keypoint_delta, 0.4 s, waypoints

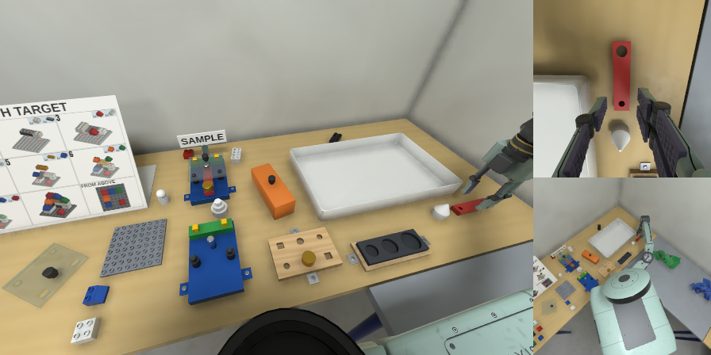R 553 422 362, 0 100 0, 24 0 -97, 41. Base. Camera 485, 0 70 71, 100 0 0

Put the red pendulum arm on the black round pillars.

R498542501500499502501500503
